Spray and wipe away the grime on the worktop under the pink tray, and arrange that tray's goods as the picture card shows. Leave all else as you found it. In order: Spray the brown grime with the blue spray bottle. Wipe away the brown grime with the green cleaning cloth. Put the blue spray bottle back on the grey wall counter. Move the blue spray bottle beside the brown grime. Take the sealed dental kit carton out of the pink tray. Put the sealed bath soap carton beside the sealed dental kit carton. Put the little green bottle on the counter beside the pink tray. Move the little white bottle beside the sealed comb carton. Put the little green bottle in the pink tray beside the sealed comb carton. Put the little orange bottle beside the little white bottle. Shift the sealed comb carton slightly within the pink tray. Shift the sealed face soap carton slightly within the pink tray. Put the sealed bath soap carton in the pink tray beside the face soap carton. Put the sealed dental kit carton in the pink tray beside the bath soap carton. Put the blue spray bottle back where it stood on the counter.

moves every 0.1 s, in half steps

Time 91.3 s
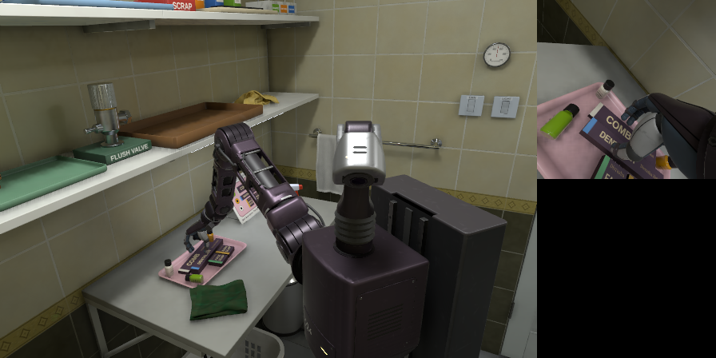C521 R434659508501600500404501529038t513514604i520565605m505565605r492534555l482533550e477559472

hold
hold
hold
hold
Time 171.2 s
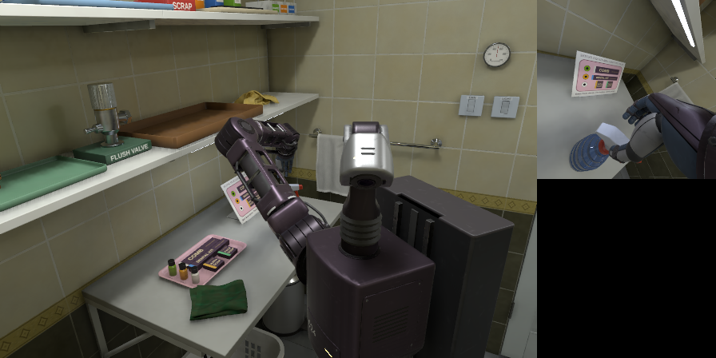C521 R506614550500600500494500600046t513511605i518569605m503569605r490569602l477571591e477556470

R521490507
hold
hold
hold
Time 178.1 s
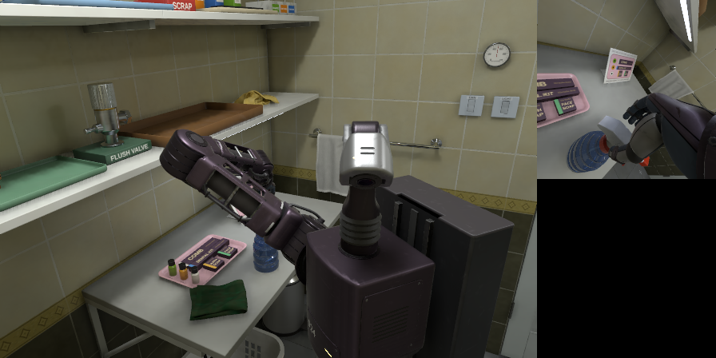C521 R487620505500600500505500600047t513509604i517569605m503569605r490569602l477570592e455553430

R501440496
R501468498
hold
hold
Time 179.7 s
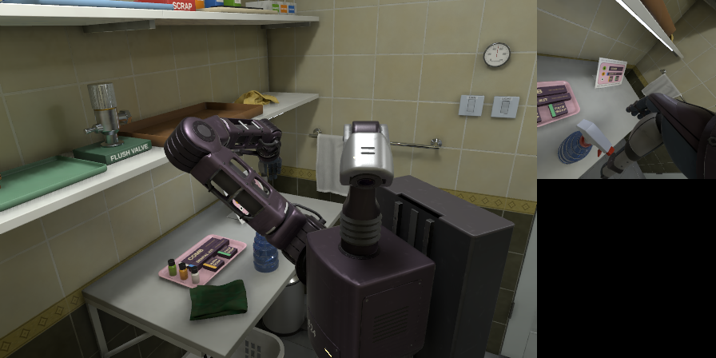C521 R493600502500600500505500600081t513490603i518587605m503589605r490590602l476588586e460546423

hold
hold
hold
hold
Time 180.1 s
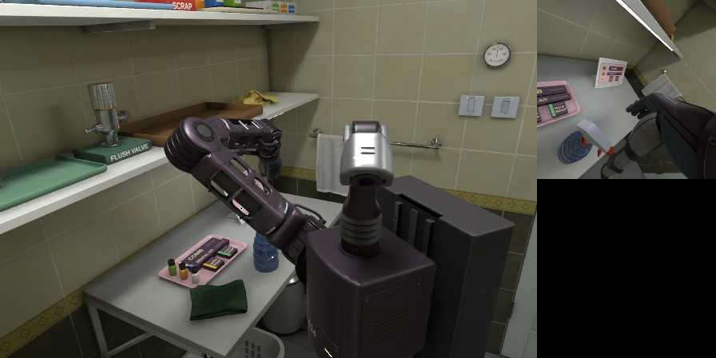C521 R493600502500600500505500600081t513490603i518587605m503589605r490590602l476588586e460546423

hold
hold
hold
hold
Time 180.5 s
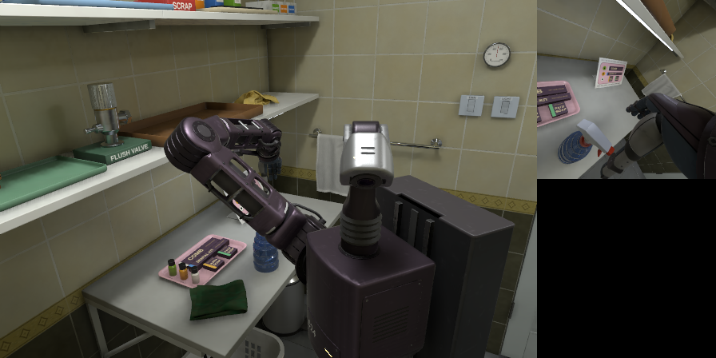C521 R493600502500600500505500600081t513490603i518587605m503589605r490590602l476588586e460546423

done
